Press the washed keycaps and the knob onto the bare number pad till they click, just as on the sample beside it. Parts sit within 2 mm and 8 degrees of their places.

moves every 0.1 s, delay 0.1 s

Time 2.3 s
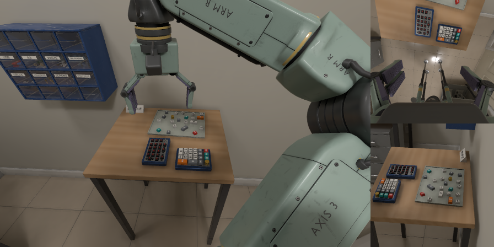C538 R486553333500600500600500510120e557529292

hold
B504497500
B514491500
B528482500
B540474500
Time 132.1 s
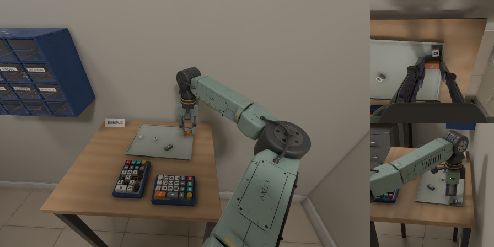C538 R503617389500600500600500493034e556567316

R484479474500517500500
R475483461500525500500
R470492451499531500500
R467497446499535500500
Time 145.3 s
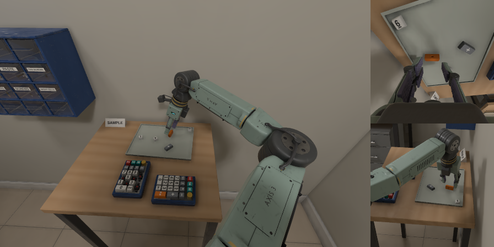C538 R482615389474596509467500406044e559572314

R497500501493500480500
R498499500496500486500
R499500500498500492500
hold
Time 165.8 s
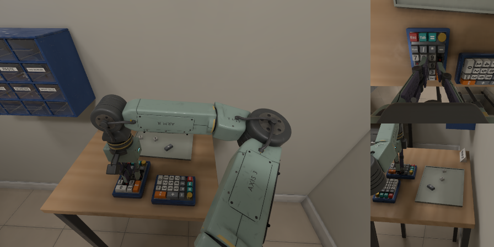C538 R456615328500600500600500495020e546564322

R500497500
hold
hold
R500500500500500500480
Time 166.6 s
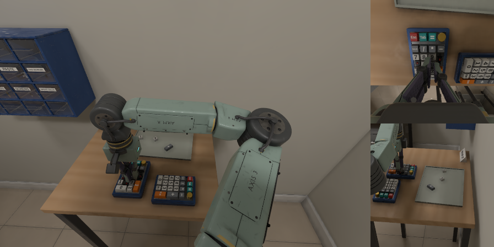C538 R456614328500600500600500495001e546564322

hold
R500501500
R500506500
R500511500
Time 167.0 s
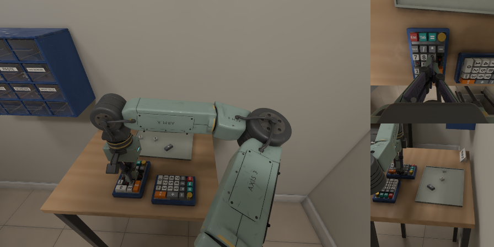C538 R456615328500600500600500495000e546564323

R500512500
R500511500
R500505500
R500498500
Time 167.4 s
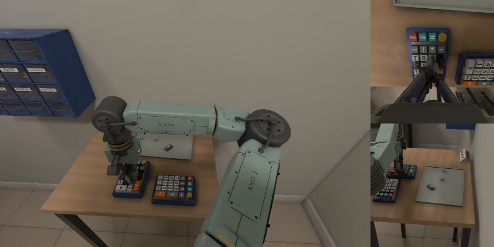C538 R456616328499600500600501495000e546565323

R500497500
hold
hold
hold
R500497500
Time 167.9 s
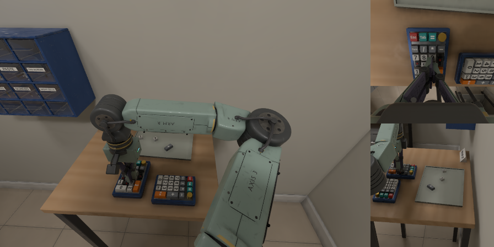C538 R456615328500600500600500495000e546564322

R501494501500501500500
R504492506500503500500
R509491513500507500521
R518491527500515500500
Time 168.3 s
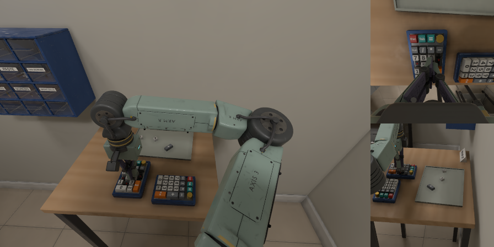C538 R457612330500600500600500492000e546563322

R526493540500521500500
R532496549500526500500
R535500554500529499500
R536504555501530499500
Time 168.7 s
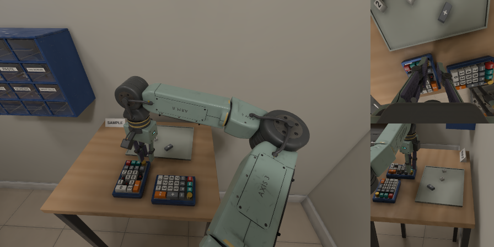C538 R470610349500600499590500457021e553562317

R534508552501528500500
R528511542501522500500
R520513530501516500500
R509512515501508499500
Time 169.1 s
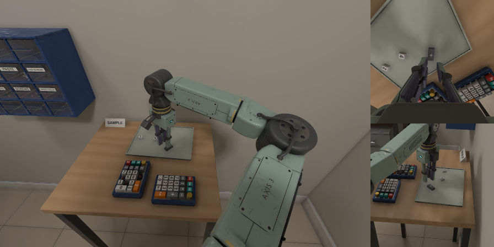C538 R482614367500600499572500430021e555564315

R503509506501503500500
R500507501
R500505500
hold
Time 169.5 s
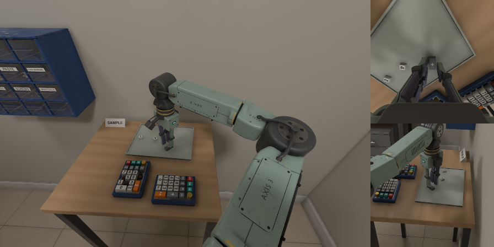C538 R483617368500600500570500428021e556565316

hold
hold
R499505499
R499510498
R499510499
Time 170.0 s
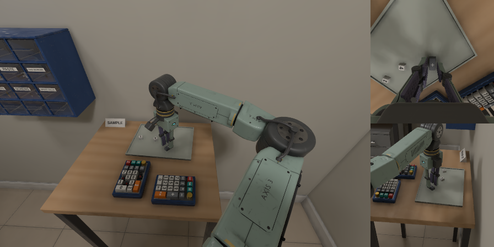C538 R482619368500600500570500428021e556566316

R500505500500500500490
hold
hold
hold
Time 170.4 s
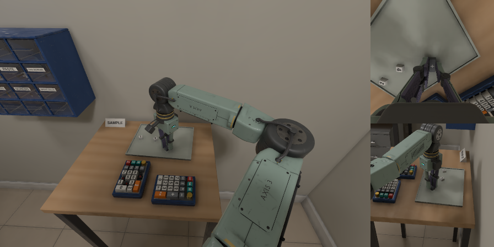C538 R482620368500600500570500428015e556567316

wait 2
R500499500500500500496
R500495500
R499489499500501500500
R498481497500506500500
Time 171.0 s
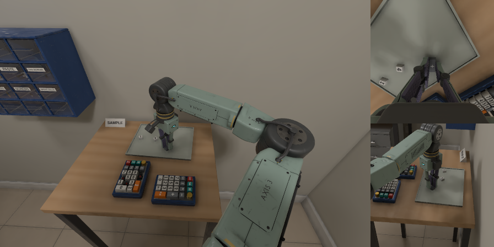C538 R482619368500600500570500428014e556566316

R496477493499513500500
R492478486499526500500
R488484478500539500500e498485497
R485491473500548500500e499483495
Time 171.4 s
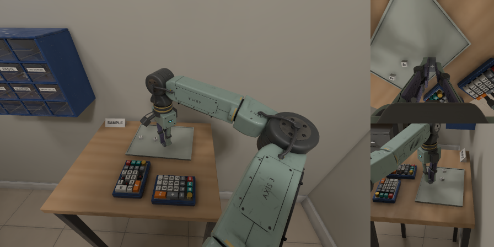C538 R480610364500600500548500412014e555559314

R483497470500554500500e499483495
R483500470499556500500e497478494
R483501470499557500500e496477494
R484500471500555501500
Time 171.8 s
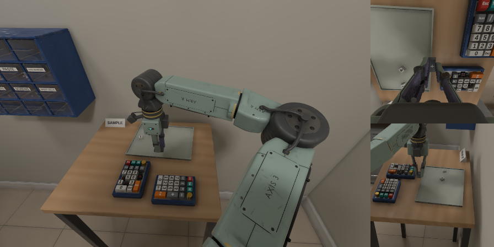C538 R473609351501600500474500404014e554551312

R484500471500553501500e496489498
R484500471500553501500e496496501
R483500471499553500500e495503506
R485501474499549500500e494510509
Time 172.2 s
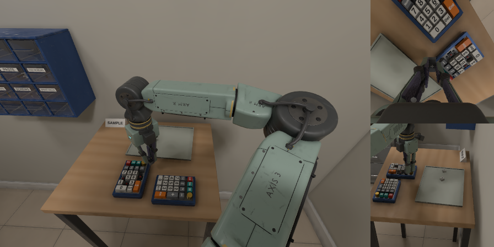C538 R467609341500600500419500441014e553547311

R487502476500545500500e495512510
R491504484500532500500e496510508
R494504490500519500500e497510507
R498504496499508500500e499510505
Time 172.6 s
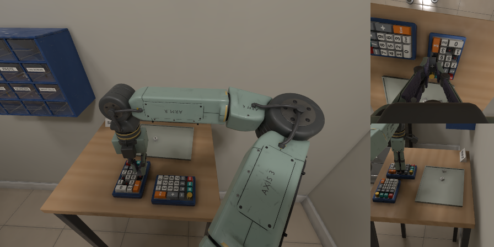C538 R462610331500600500400500500014e550552315

R499503499e500504502
R500502500e500502501
hold
R500501500
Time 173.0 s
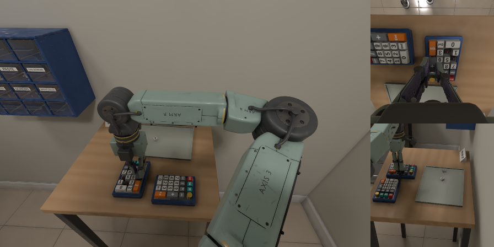C538 R461611330500600499400500505014e550553316

hold
hold
hold
R500504501
R500508501501501500500
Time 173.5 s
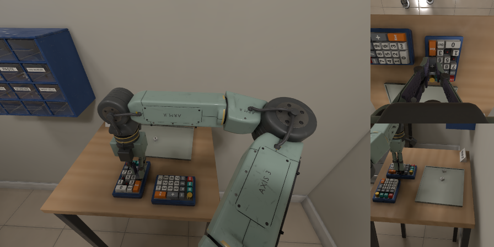C538 R461611330500600500400500504014e550553316

R500509501
R500508500
hold
R500501500500500501510
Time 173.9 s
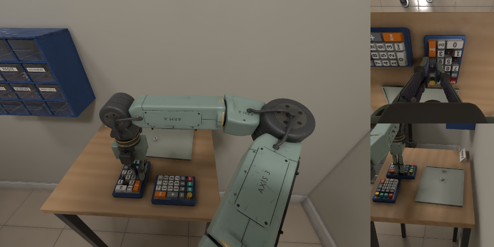C538 R461615330501600500400500505014e550554317

R500500500500500500506
R500500500500500500500
hold
hold
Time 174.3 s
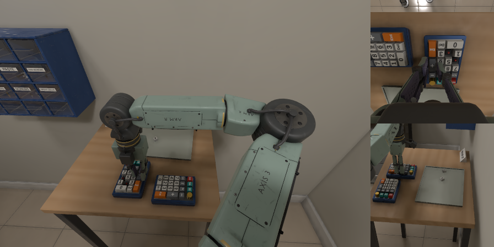C538 R461615330500600500400500505020e551555316

R500499500
R500497500
hold
hold
hold
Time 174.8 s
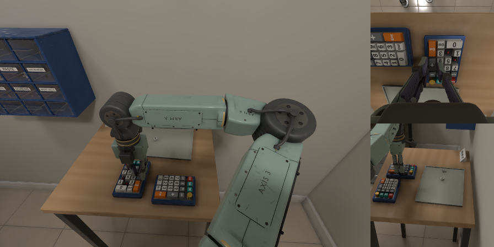C538 R461614330500600500400500505020e551554316

R500500500500500500480
hold
hold
hold
hold
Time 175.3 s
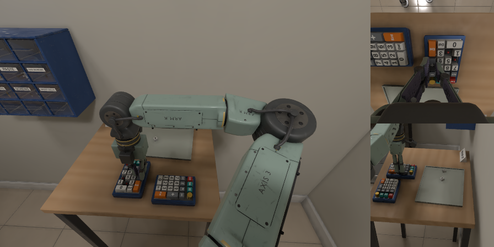C538 R461614330500600500400500505006e551554316

hold
R500501500
R500505500
R500510500
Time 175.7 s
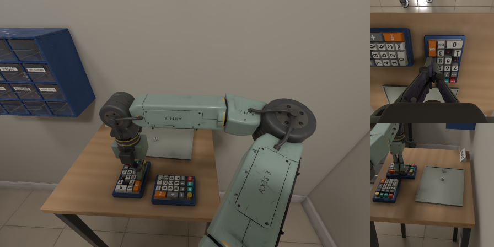C538 R461614330500600500400500505000e551554316

R500512500
R500512500
R500506500
R500498500
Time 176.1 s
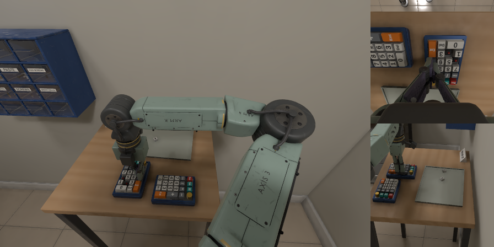C538 R461616331500600501400500505000e550555317

R500497500
R500497500
hold
hold
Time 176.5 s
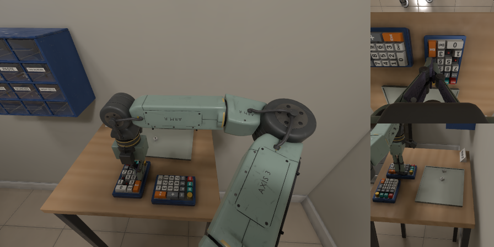C538 R461614330500600500400500505000e551554316

R500497500
R500495501
R501492507500497500500
R502491517499494500521
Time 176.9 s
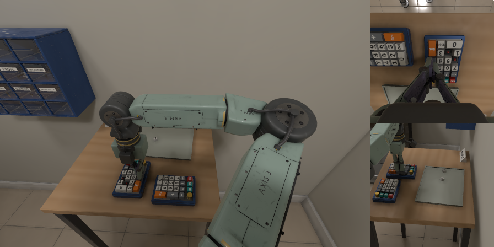C538 R461613331500600501400500505000e551554316

R504491534500488500500
R505493550500482500500
R507497562500477500500
R508500568500474500500
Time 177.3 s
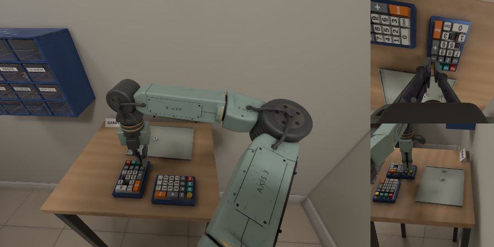C538 R463610343500600500401500489011e549556318

R508504569501474500500
R508508566501476500500
R506511553501480500500
R504512536502486499500
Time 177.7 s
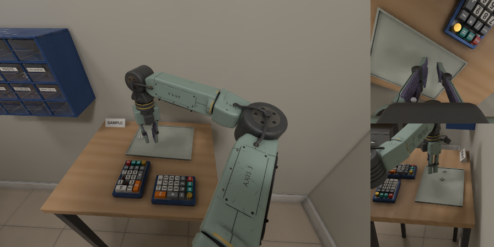C538 R466611371499600499411499455021e542561324

R502511520502493499500
R501510509502497500500
R499508502
R500504500
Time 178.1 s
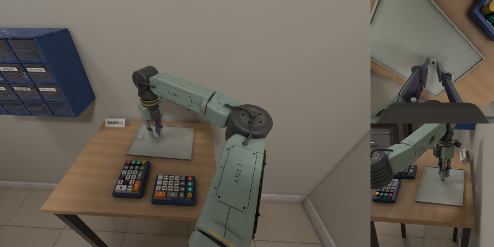C538 R467616381500600500417500444021e539565327

R500502500
hold
hold
hold
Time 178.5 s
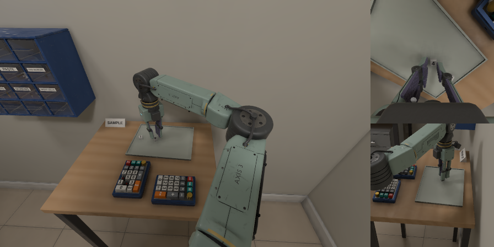C538 R467617381500600500417500444021e539565327

R500505499
R499510498
R499510498
R500505499499500500490
hold
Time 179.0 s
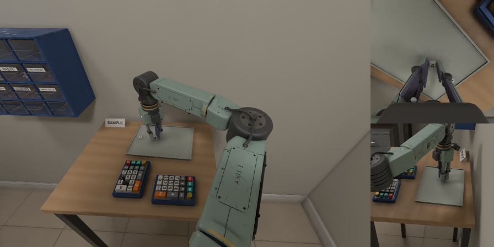C538 R467620380500600500417500444021e539567327

hold
hold
hold
R500500500500500500496
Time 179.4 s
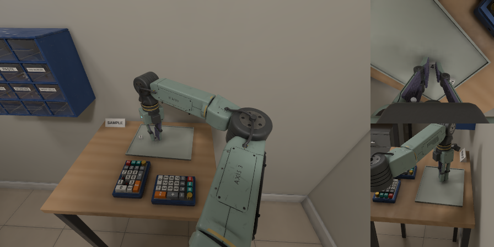C538 R467620380500600500418500443014e539567327

R500499500
R500495500
R499488500500499500500
R498481496500494500500
R496477490500487500500
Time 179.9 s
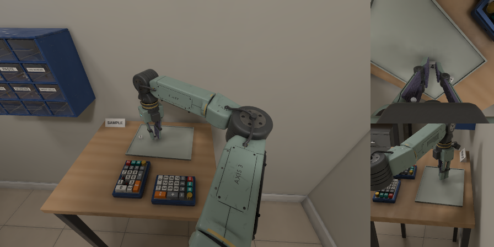C538 R466616380500600500419500441014e539565327

R493479480500473500500e502495498
R488484470500459500500e504500498
R486492463500449500500e504505499
R484496460500444500500e504496497
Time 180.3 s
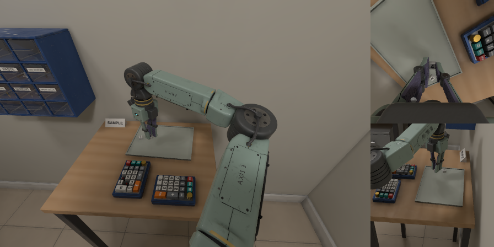C538 R462609369500600501460500408014e540564326

R484500458499442500500e503491496
R484500458499442499500
R484501459499442500500
R483500457499440500500e497501502
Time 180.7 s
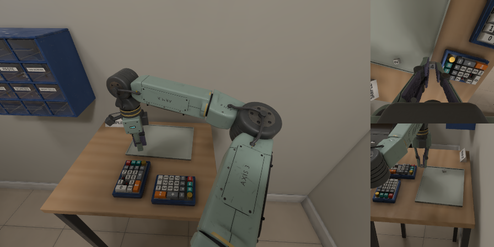C538 R456609354500600500531500405014e541561325

R484500458499442500500e495493501
R484500459500444500500
R485502463499449500500
R488503469499456500500
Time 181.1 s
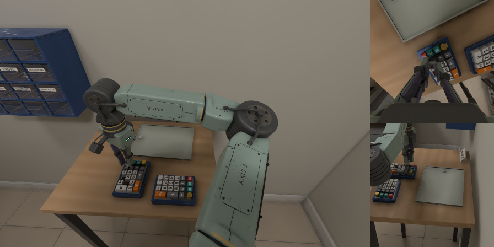C538 R450609336500600501591500458014e539561326

R492503480499470500500
R496504488500483500500
R498504496
R499504499500498500500
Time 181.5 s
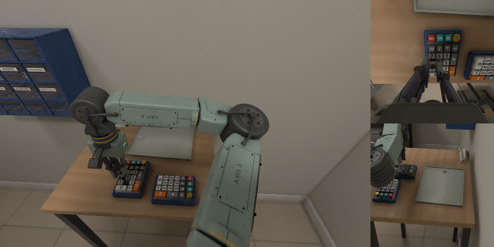C538 R447611329500600500600500495014e536565328

hold
R500501500
R500501500
hold
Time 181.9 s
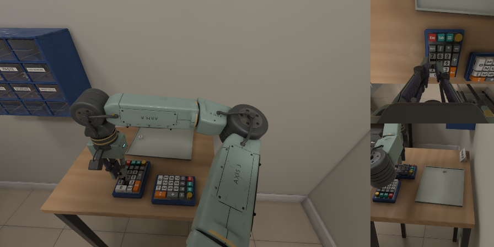C538 R447611329500600500600500495014e536565328

hold
hold
R500504500
R500508501
R500509501
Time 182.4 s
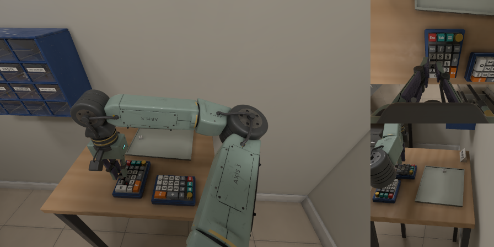C538 R447613329500600500600500495014e536566328

R500507500
R500504500
R500502500499500500510
R500500500499500500506
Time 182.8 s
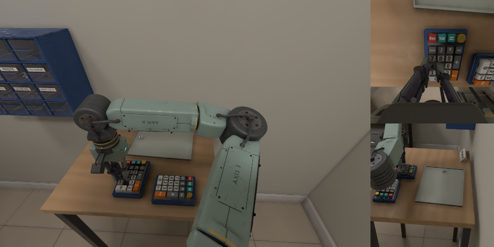C538 R447615329500600500600500495014e536567328

hold
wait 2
R500499500
R500497500
R500497500
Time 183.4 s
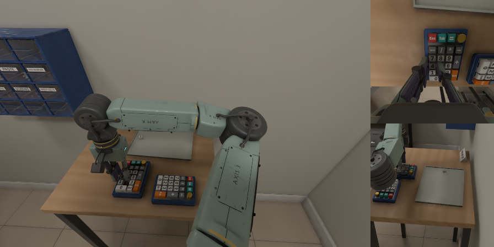C538 R447614329500600499600500495020e536567328

hold
hold
R500500500500500500480
hold
hold
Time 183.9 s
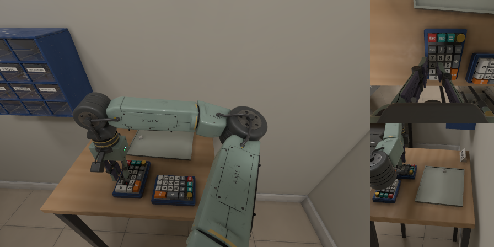C538 R447614329500600499600500495019e536567328

hold
hold
hold
hold
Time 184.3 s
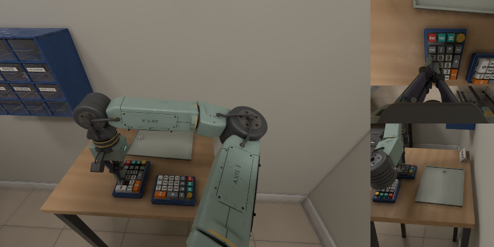C538 R447614329500600499600500495000e536567328

R500505500
R500511499
R500512499
R500512499
